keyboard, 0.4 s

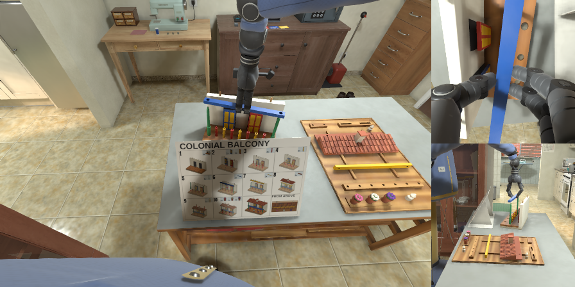R 109 472 603, 1 100 5, -20 6 -98, 17, tips 0 -20 177, 15 20 177, -15 18 178. Base. Camera 1482, 0 76 65, 100 0 0

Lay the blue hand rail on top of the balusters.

> d1 f9 s1 k1 q3 l2 x15
